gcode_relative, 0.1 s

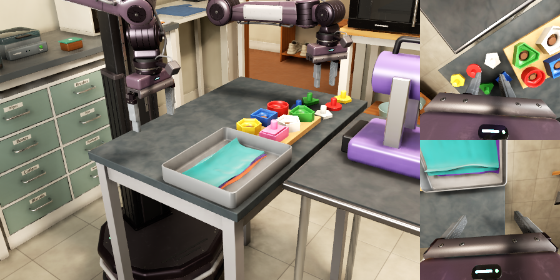R 417 -196 135, 0 0 -100, 26 -97 0, 110. L 489 362 106, 0 0 -100, -37 -93 0, 40. Base. Camera 1307 -673 570, -72 52 -45, 60 80 -5

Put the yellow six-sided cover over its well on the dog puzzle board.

T2 G91 G1 X-3.2 Y16.5 Z-0.8 A-0.2 B0.1 C0.4 S40.0
